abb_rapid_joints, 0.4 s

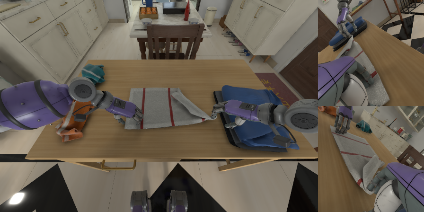R joints 91 92 -87 127 85 -23 -16, 403 -261 803, 10 10 -99, 70 70 14, 48, tips 15 15 124, 21 79 126, 4 78 125, -12 78 122. L joints 84 59 -70 116 92 -56 -45, 408 127 777, 1 -1 -100, -1 100 -1, 47, tips 15 -16 124, 21 -78 126, 4 -78 125, -13 -78 122. Torso joints 346. Base. Head 0 54. Camera 182 0 1215, 58 0 -81, 0 -100 0
T_ROB_R: MoveAbsJ [90.9,91.7,-86.9,126.8,84.7,-22.7,-15.8], vmax, fine, tool0;
T_ROB_R: g_MoveTo 47.8;
T_ROB_R: Set_thumb [14.8,15.4,124.3];
T_ROB_R: Set_index [20.7,78.6,125.7];
T_ROB_R: Set_middle [3.7,77.8,125.1];
T_ROB_R: Set_ring [-12.1,78.5,121.9];
T_ROB_L: MoveAbsJ [84.1,59.5,-70.5,115.6,92.2,-56.2,-44.7], vmax, fine, tool0;
T_ROB_L: g_MoveTo 46.7;
T_ROB_L: Set_thumb [15.3,-16.0,124.5];
T_ROB_L: Set_index [20.9,-77.7,125.6];
T_ROB_L: Set_middle [4.1,-77.7,125.5];
T_ROB_L: Set_ring [-12.5,-77.8,121.6];
Set_torso [346.2];
Set_base [0.0,0.0,0.0];
Set_head [0.0,54.5];

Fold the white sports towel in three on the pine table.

T_ROB_R: MoveAbsJ [91.7,93.0,-85.6,127.7,87.0,-25.2,-16.8], vmax, fine, tool0;
T_ROB_R: g_MoveTo 51.6;
T_ROB_R: Set_thumb [14.8,13.6,124.3];
T_ROB_R: Set_index [20.8,80.2,124.8];
T_ROB_R: Set_middle [4.1,82.1,125.1];
T_ROB_R: Set_ring [-12.1,80.3,121.9];
T_ROB_L: MoveAbsJ [84.1,59.3,-70.6,115.5,91.9,-56.4,-44.5], vmax, fine, tool0;
T_ROB_L: g_MoveTo 47.7;
T_ROB_L: Set_thumb [15.0,-16.1,124.5];
T_ROB_L: Set_index [21.3,-78.8,125.8];
T_ROB_L: Set_middle [4.0,-77.9,125.5];
T_ROB_L: Set_ring [-12.4,-77.2,121.7];
Set_base [0.0,-0.1,0.0];
